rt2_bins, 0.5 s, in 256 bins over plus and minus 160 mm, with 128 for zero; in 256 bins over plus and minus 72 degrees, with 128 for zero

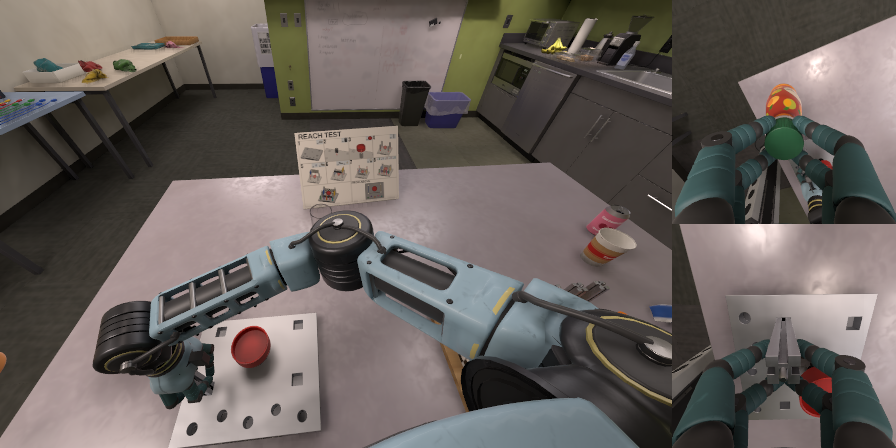R 354 156 872, 1 -1 -100, 94 -35 1, 17, tips 19 -17 130, 19 16 131, -19 6 127, -19 -6 127. L 491 471 1146, 0 0 -100, 74 -67 0, 16, tips 19 16 130, 19 -16 130, -19 -13 130, -19 12 130. Base. Camera 128 -31 1420, 64 -31 -70, -43 -90 0

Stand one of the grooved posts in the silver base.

0 128 128 119 128 128 128 250 128 128 128 128 128 128 128 128 128 128 128 128 128 128 128 128 128 128 254 128 128 128 128 128 128 128 128 128 128 128 128 128 128 128
